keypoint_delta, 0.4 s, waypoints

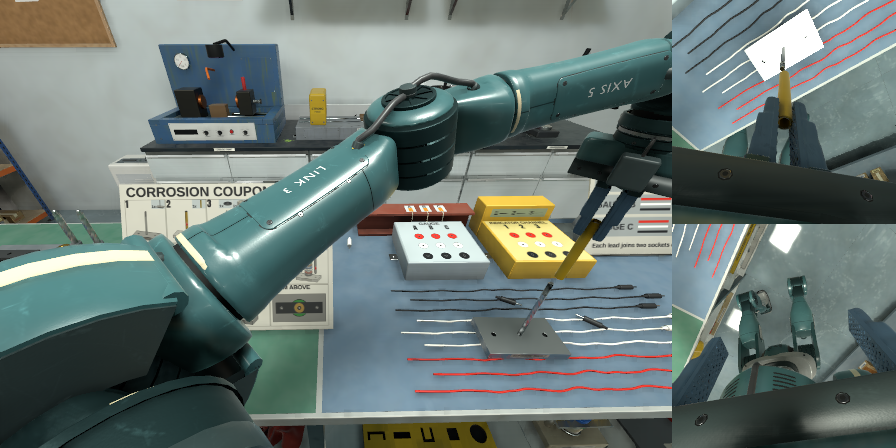R 292 52 55, 0 100 0, 72 0 -69, 110. L 362 221 316, -2 100 0, 72 1 -70, 11. Base. Head 44 34. Camera 501, 0 56 83, 100 0 0

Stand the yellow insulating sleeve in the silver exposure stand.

R498500500501499500501499500 L498499500498500504505500497 B513489500
